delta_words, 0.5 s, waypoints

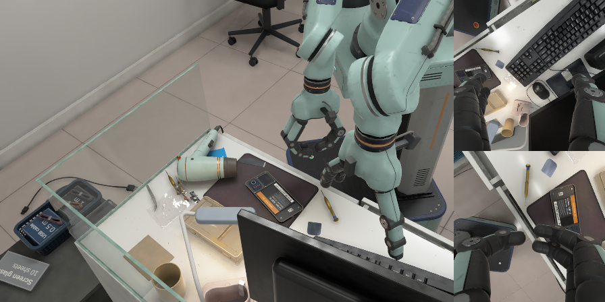R 125 790 761, -6 98 -17, -97 -9 -23, 12, tips 0 -18 158, 15 17 160, -15 16 160. L 171 654 473, 0 100 0, 41 0 -91, 152, tips 0 92 176, 15 -91 178, -15 -91 178. Camera 886, -8 71 70, 99 11 0

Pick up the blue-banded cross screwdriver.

R right 13 down 29 near 44 tipaway 5 cw 1 tipright 2 open 1t500501500i500500500m500499500 L right 0 ccw 1 close 19t500485500i500515500m500515500
